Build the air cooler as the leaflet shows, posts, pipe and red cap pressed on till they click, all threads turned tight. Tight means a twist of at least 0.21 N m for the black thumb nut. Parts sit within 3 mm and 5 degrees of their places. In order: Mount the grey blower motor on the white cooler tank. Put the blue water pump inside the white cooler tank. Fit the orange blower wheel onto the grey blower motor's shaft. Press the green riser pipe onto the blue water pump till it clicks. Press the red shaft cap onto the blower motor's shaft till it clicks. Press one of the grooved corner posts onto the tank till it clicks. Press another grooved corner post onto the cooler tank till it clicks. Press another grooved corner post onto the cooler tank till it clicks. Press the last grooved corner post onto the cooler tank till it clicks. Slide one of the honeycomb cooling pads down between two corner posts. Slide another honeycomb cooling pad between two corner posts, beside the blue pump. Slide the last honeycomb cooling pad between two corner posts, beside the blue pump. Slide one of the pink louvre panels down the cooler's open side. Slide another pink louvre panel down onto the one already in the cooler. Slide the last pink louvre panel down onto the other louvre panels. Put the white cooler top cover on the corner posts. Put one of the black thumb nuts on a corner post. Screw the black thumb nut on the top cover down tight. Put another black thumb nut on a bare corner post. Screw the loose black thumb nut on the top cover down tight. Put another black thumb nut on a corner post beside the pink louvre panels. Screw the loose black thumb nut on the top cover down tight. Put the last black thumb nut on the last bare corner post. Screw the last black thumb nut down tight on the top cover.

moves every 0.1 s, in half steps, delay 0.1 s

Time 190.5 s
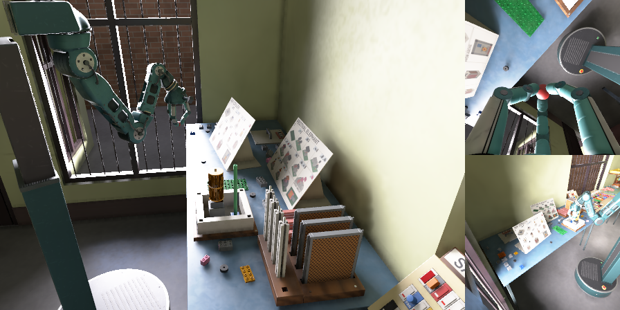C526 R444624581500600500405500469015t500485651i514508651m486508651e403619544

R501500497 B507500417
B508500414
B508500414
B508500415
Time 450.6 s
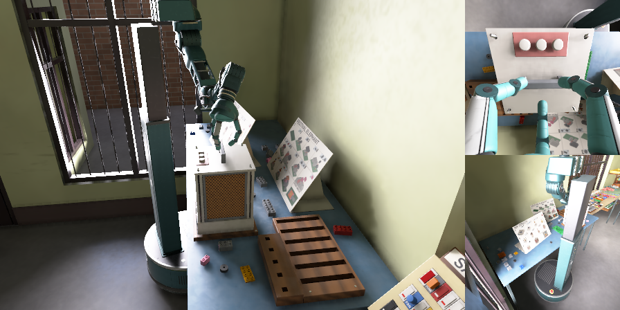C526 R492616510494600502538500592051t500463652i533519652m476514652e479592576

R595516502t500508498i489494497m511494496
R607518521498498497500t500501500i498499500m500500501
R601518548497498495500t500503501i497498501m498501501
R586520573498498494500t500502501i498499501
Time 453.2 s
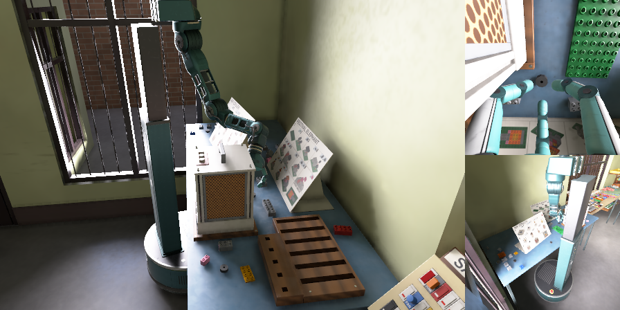C526 R522685549500600500536500593037t500473653i523513652m476514652e481618611

R500538500
R499544498
R501534497
R499528498
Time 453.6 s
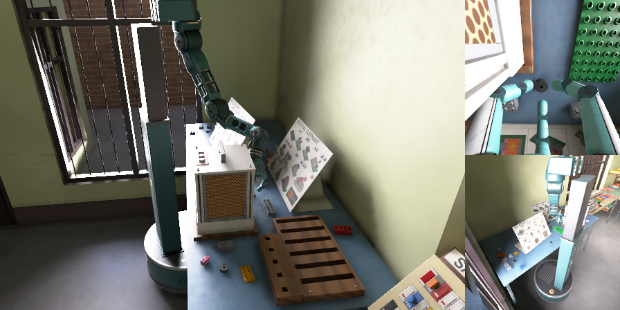C526 R522692549500600500535500593037t500473653i523513652m476514652e482617609

R500522500
hold
hold
hold
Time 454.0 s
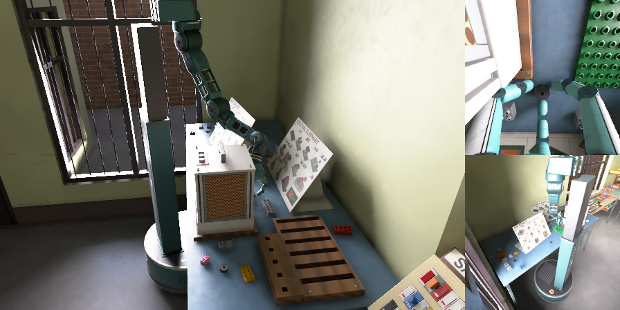C526 R522696549500600500536500593037t500473653i523513652m476514652e483616608

hold
Rt500503500i498499500m502499500
Rt500509500i493496500m507496500
Rt500511500i490494500m510494500
Rt500503499i497498499m503498499
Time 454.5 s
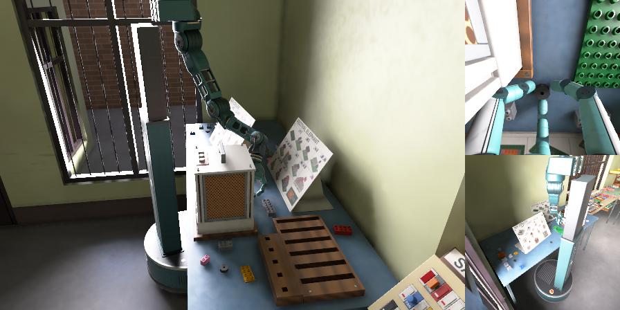C526 R522696549500600500536500593025t500480653i518511653m481511653e483616608

Rt500506497i492495496m508495496
Rt500511494i486492492m514492492
Rt500513494i484491492m516491492
hold
hold
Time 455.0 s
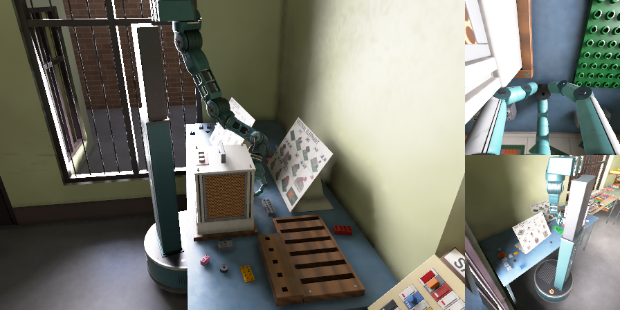C526 R522696549500600500536500593021t500482652i517510652m483510651e483616608

R500496500
R500484500e498486501
R498468501e498470501
R500452500e497458502
R498448501e497460502
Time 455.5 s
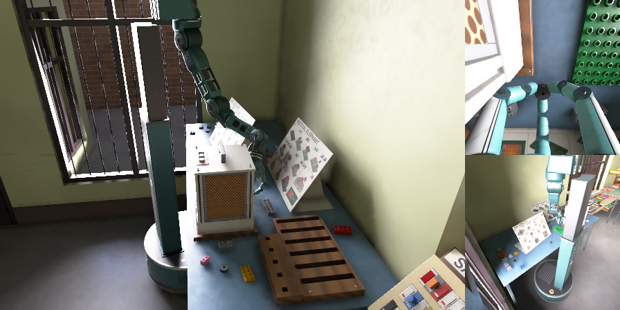C526 R522691549500600500536500593021t500482652i517510652m483510651e482611609

R500452500e498460501
R501458502e498460501
R501460502e500460500
R500462500e500458500
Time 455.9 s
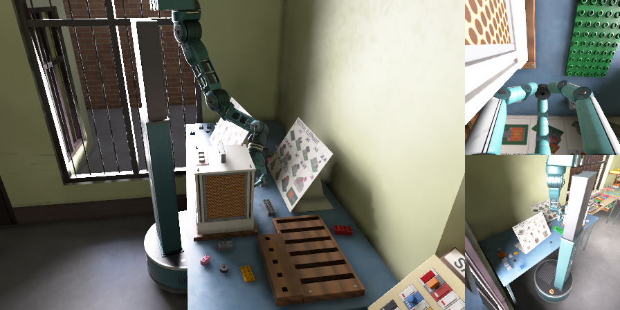C526 R522681549500600500536500593021t500482652i517510652m483510651e482603609

R498468501e501456497
R500482500e504464495
R500494500e502482496
hold
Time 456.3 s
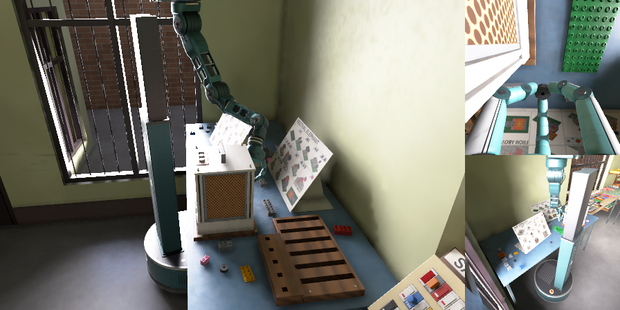C526 R522676549500600500536500593021t500482652i517510652m483510651e483596608

hold
R502466499
R501432497
R502408499
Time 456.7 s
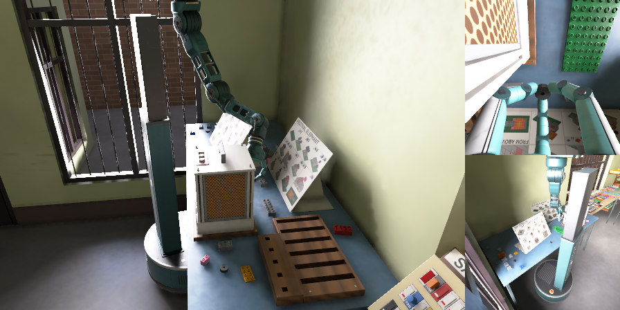C526 R522672549500600500536500593021t500482652i517510652m483510651e481597610

R498406501500500500500
R500414500
R498434501
R500462500
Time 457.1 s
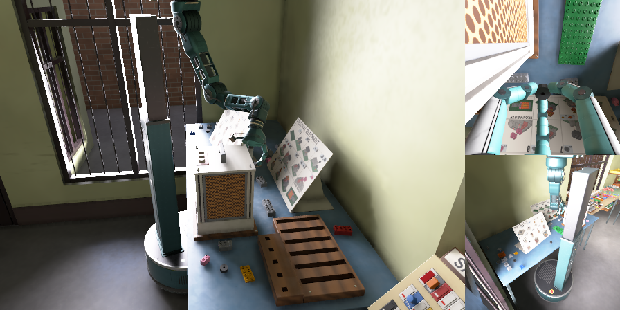C526 R522654549501600500536500593021t500482652i517510652m483510651e480599611

Rt500511495i486490492m514491493
Ri486490492m514491493
Ri486490492m514491492
Ri486490492m514491492 B500500501
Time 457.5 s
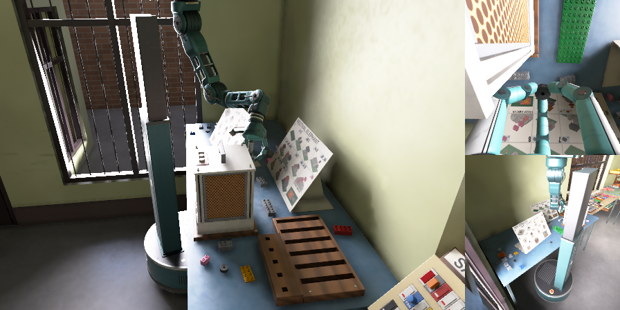C526 R522651549500600500536500593022t500482652i517510652m483510652e480598611

Ri486490492m514491492 B496500507
Ri486490492m514491492 B490500518
R500500500i486490492m514491492 B482499533
Ri486490492m513491493 B475499546
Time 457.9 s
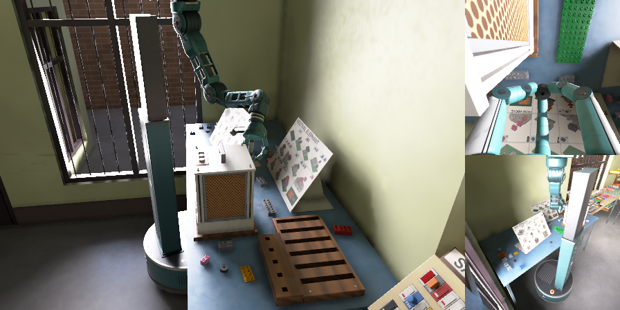C526 R523651551500600500533500595021t500482652i517510652m483510651e478598612

R496498501i486490492m513491493 B469498557
Ri486490492m513491493 B464498565
R498500501i486490492m513491492 B460497572
Ri486490492m513491492 B458497576
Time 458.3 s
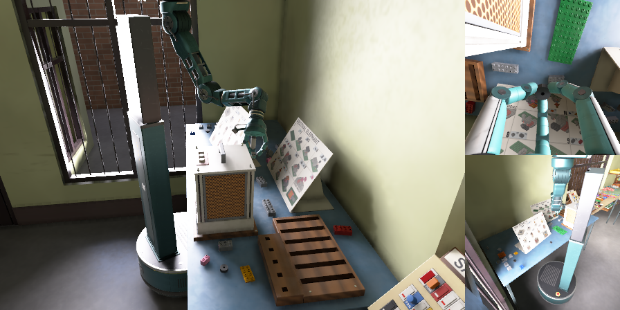C526 R523651562500600500516500599021t500482652i517510652m483510652e469598614

Ri486490492m513491493 B457497579
Ri486490492m513491493 B458497577
Ri486490492m513491493 B459497575
Ri486490492m513491493 B462497569
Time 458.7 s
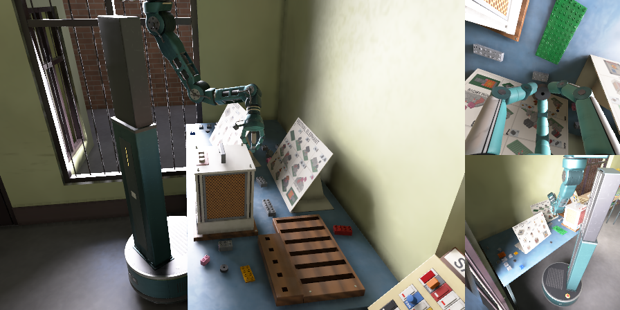C526 R521651576500600500493500600021t500482652i517510652m483510651e456598615

Ri486490492m513490493 B466498561
Ri486490492m513490493 B472498550
Ri486489492m513490493 B479499538
R503500501i486489492m513490493 B486499526
